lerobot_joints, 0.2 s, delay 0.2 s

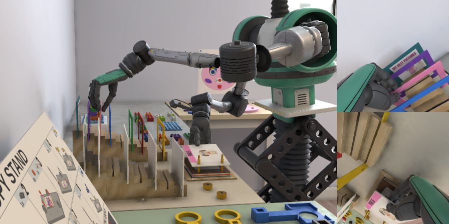R joints 12 22 -45 118 40 -61 144, 358 110 58, 16 98 -11, 10 -13 -99, 0, tips 15 40 124, 20 53 126, 5 53 124, -13 51 122, -27 49 109. L joints 83 28 -78 83 37 -66 61, 667 71 185, 19 0 -98, -98 0 -19, 1, tips 15 -37 125, 21 -53 125, 4 -53 125, -13 -53 121, -28 -53 110. Torso joints 246. Base. Camera 664 1334 391, -17 -97 -17, -99 17 1
{"right_j1.pos": 12.2, "right_j2.pos": 22.4, "right_j3.pos": -45.1, "right_j4.pos": 117.6, "right_j5.pos": 39.6, "right_j6.pos": -61.3, "right_j7.pos": 143.8, "right_grip.pos": 0, "right_thumb_x.pos": 15.2, "right_thumb_y.pos": 40.2, "right_thumb_z.pos": 124.3, "right_index_x.pos": 20.4, "right_index_y.pos": 53.5, "right_index_z.pos": 126.1, "right_middle_x.pos": 4.6, "right_middle_y.pos": 52.9, "right_middle_z.pos": 124.3, "right_ring_x.pos": -12.9, "right_ring_y.pos": 50.9, "right_ring_z.pos": 121.6, "right_little_x.pos": -26.9, "right_little_y.pos": 49.2, "right_little_z.pos": 109.3, "left_j1.pos": 82.9, "left_j2.pos": 28.1, "left_j3.pos": -78.1, "left_j4.pos": 83.3, "left_j5.pos": 36.7, "left_j6.pos": -66.4, "left_j7.pos": 60.9, "left_grip.pos": 1, "left_thumb_x.pos": 14.9, "left_thumb_y.pos": -37.3, "left_thumb_z.pos": 124.5, "left_index_x.pos": 20.9, "left_index_y.pos": -52.9, "left_index_z.pos": 125.3, "left_middle_x.pos": 4.2, "left_middle_y.pos": -53.4, "left_middle_z.pos": 125.4, "left_ring_x.pos": -12.5, "left_ring_y.pos": -53.3, "left_ring_z.pos": 121.5, "left_little_x.pos": -27.5, "left_little_y.pos": -52.6, "left_little_z.pos": 109.7, "t1.pos": 245.7, "forward.pos": 0.0, "left.pos": 0.0, "turn_left.pos": 0.0}

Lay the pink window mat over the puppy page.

{"right_j1.pos": 14.3, "right_j2.pos": 20.7, "right_j3.pos": -47.0, "right_j4.pos": 118.0, "right_j5.pos": 34.3, "right_j6.pos": -67.2, "right_j7.pos": 147.1, "right_grip.pos": 0, "right_thumb_x.pos": 15.2, "right_thumb_y.pos": 52.2, "right_thumb_z.pos": 120.3, "right_index_x.pos": 20.4, "right_index_y.pos": 44.5, "right_index_z.pos": 123.1, "right_middle_x.pos": 4.6, "right_middle_y.pos": 51.9, "right_middle_z.pos": 124.3, "right_ring_x.pos": -11.9, "right_ring_y.pos": 49.8, "right_ring_z.pos": 120.8, "right_little_x.pos": -26.8, "right_little_y.pos": 49.0, "right_little_z.pos": 109.3, "left_j1.pos": 84.7, "left_j2.pos": 27.9, "left_j3.pos": -76.4, "left_j4.pos": 81.9, "left_j5.pos": 42.6, "left_j6.pos": -67.2, "left_j7.pos": 54.9, "left_grip.pos": 0, "left_thumb_x.pos": 16.9, "left_thumb_y.pos": -57.3, "left_thumb_z.pos": 118.5, "left_index_x.pos": 20.0, "left_index_y.pos": -47.0, "left_index_z.pos": 122.1, "left_middle_x.pos": 4.2, "left_middle_y.pos": -48.4, "left_middle_z.pos": 123.4, "left_ring_x.pos": -11.7, "left_ring_y.pos": -50.9, "left_ring_z.pos": 120.6, "left_little_x.pos": -27.4, "left_little_y.pos": -50.3, "left_little_z.pos": 109.7, "t1.pos": 245.7, "forward.pos": 0.1, "left.pos": 0.0, "turn_left.pos": 0.0}
